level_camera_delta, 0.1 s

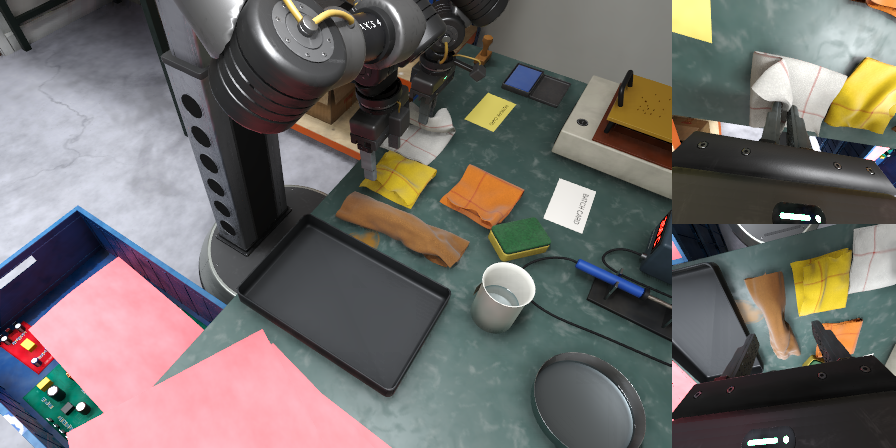R 82 582 598, 12 99 2, 54 -8 84, 75. L 199 681 830, -1 100 -2, -57 -2 -82, 10. Base. Camera 741, 0 79 61, 100 0 0

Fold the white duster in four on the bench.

R500500500 L494507492501500500497
